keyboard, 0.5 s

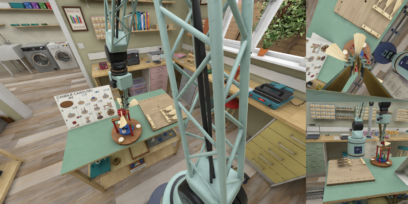R -192 483 525, -3 100 -3, 74 0 -68, 5. Base. Camera 758, 0 65 76, 100 0 0

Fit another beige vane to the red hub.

> z14
